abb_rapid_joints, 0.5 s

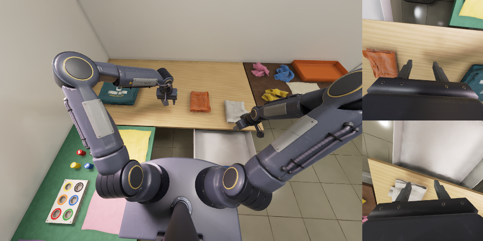R joints 18 29 -8 119 -36 16 -17, 401 -345 863, 19 -1 -98, -40 91 -8, 60. L joints 6 46 30 97 124 -54 -127, 512 104 933, 14 0 -99, -1 100 0, 54. Torso joints 549. Base. Head 3 60. Camera 39 2 1545, 49 3 -87, 5 -100 0
T_ROB_R: MoveAbsJ [18.4,28.6,-8.0,119.5,-36.4,16.0,-17.0], vmax, fine, tool0;
T_ROB_R: g_MoveTo 59.8;
T_ROB_L: MoveAbsJ [6.0,45.7,29.6,96.6,124.3,-54.3,-126.9], vmax, fine, tool0;
T_ROB_L: g_MoveTo 54.3;
Set_torso [548.8];
Set_base [0.0,0.0,0.0];
Set_head [2.9,60.3];

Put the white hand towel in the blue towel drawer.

T_ROB_R: MoveAbsJ [9.0,39.0,-10.0,101.1,-30.2,30.7,-5.0], vmax, fine, tool0;
Set_head [3.1,60.3];
